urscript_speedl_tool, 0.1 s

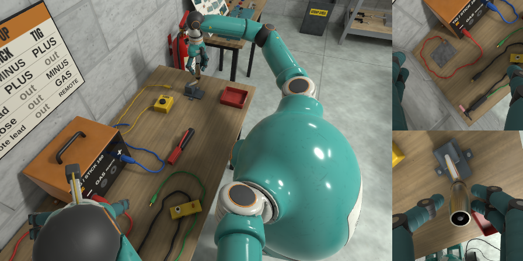R -17 677 924, 1 100 0, 75 -1 66, 35, tips 0 -26 145, 12 25 147, -12 25 147. L -222 417 149, -45 80 41, 88 31 36, 126, tips 0 75 145, 12 -74 147, -12 -74 147. Base. Camera 840, -3 78 63, 100 3 0

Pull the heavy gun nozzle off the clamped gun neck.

speedl(in_tool([0.009, -0.003, 0.004, 0.00, 0.00, 0.00]), a=5) # right
rq_move(196) # right
set_thumb([0.000, 0.037, -0.001]) # right
set_index([0.000, -0.044, -0.001]) # right
set_middle([0.000, -0.044, -0.001]) # right
speedl(in_tool([0.000, 0.000, 0.000, 0.00, 0.00, 0.00]), a=5) # left
rq_move(0) # left
set_thumb([0.000, 0.000, 0.000]) # left
set_index([0.000, 0.000, 0.000]) # left
set_middle([0.000, 0.000, 0.000]) # left
set_base([0.000, 0.000, 0.00])
